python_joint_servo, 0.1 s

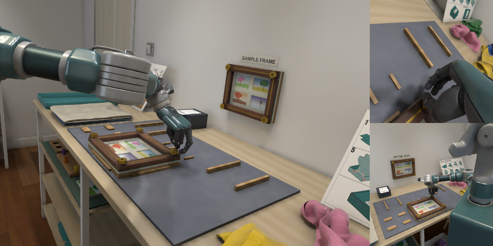R joints 78 71 -88 99 50 -97 118, 504 -458 868, 4 -1 -100, 3 -100 2, 7, tips 22 43 117, 23 67 126, 6 63 124, -10 41 60, -21 40 54. Torso joints 644. Base. Camera -232 -836 1188, 86 43 -27, 46 -88 10
arm.servo_j([1.354, 1.235, -1.540, 1.725, 0.865, -1.689, 2.062])
arm.gripper.move(0.007)
arm.move_thumb(0.022, 0.043, 0.117)
arm.move_index(0.023, 0.067, 0.126)
arm.move_middle(0.006, 0.063, 0.124)
arm.move_ring(-0.010, 0.041, 0.060)
arm.move_little(-0.021, 0.040, 0.054)
torso.move(0.644)
base.move(0.000, 0.000, 0.000)

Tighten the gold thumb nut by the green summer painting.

arm.servo_j([1.351, 1.234, -1.542, 1.730, 0.872, -1.690, 2.059])
arm.gripper.move(0.043)
arm.move_thumb(0.013, 0.014, 0.123)
arm.move_index(0.023, 0.074, 0.127)
arm.move_middle(0.007, 0.072, 0.125)
arm.move_ring(-0.010, 0.041, 0.063)
arm.move_little(-0.021, 0.040, 0.058)
